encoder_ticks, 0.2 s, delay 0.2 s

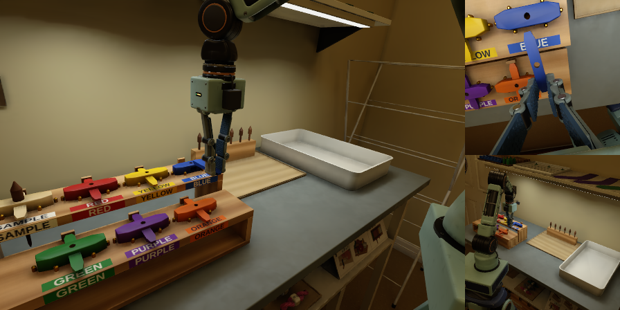R joints 4 25 15 99 -7 59 29, 511 68 187, -2 0 -100, -27 -96 0, 15. Torso joints 386. Base. Camera 224 499 409, 46 -81 -36, -85 -52 7
2089,2328,2217,3169,1970,2717,2380,15,386,0,0,2048

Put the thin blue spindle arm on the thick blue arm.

2075,2344,2205,3186,1972,2684,2436,0,386,0,0,2048
